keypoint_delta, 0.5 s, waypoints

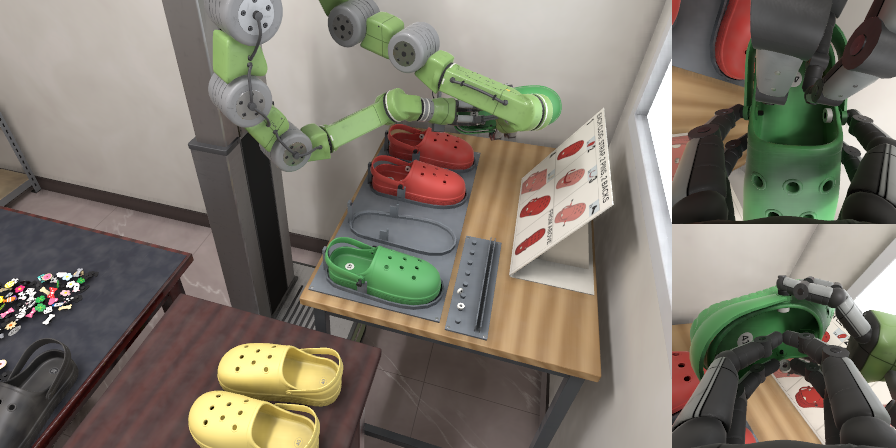R 361 661 1186, 94 25 23, 33 -53 -78, 0, tips 18 -8 145, 18 5 146, -18 14 146, -18 -13 146. L 417 667 1195, 3 50 87, -12 -86 50, 110, tips 18 74 143, 18 -52 151, -18 -43 148, -18 64 143. Base. Camera 898, -2 66 75, 100 3 0

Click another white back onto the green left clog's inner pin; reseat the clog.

R516503508500502504502497497t500502499i500496499m500494498r500506498 L500500500502513492499487508t500443502i500574476m501564470r501419478 B500500500
